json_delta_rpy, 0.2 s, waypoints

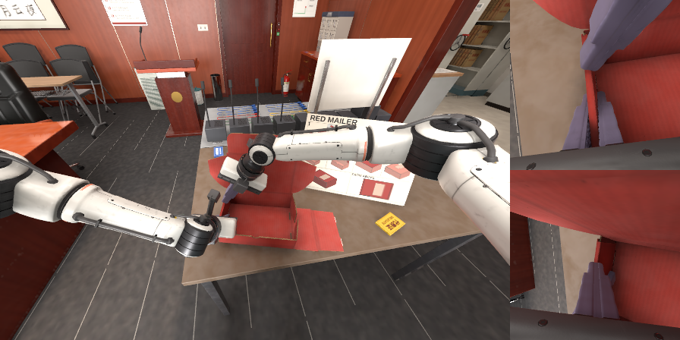R 517 65 92, 17 45 -88, -15 -87 -47, 0. L 490 77 20, 64 -11 -76, -17 -99 0, 9. Base. Head -4 42. Camera 150 -7 549, 74 -5 -67, -7 -100 0

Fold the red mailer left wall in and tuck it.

{"right": {"position": {"x": -1.2, "y": -3.6, "z": -21.8}, "rotation": {"roll": -1.9, "pitch": 0.6, "yaw": 0.0}}, "left": {"position": {"x": 1.6, "y": -1.1, "z": 0.6}, "rotation": {"roll": 0.1, "pitch": 0.9, "yaw": -0.5}, "grip": 0.19}}
